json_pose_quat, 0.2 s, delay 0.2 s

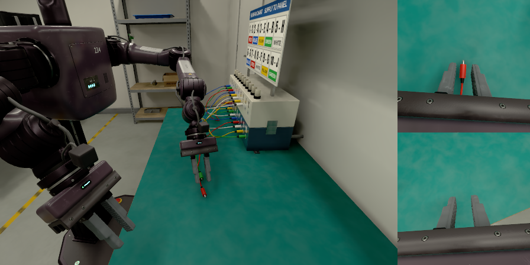R 402 -415 140, 57 -10 -82, -18 -98 0, 23. L 516 -162 58, 21 -53 -82, -93 -36 0, 24. Base. Camera 574 -611 449, -13 88 -46, 99 14 -2
{"right": {"position": [0.402, -0.415, 0.140], "rotation": [0.027, 0.949, -0.084, 0.302], "gripper": 0.023}, "left": {"position": [0.516, -0.162, 0.058], "rotation": [0.168, 0.787, -0.539, 0.248], "gripper": 0.024}, "base": [0.000, 0.000, 0.000]}

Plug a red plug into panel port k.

{"right": {"position": [0.401, -0.415, 0.140]}, "left": {"position": [0.516, -0.162, 0.056], "rotation": [0.169, 0.787, -0.538, 0.250]}}
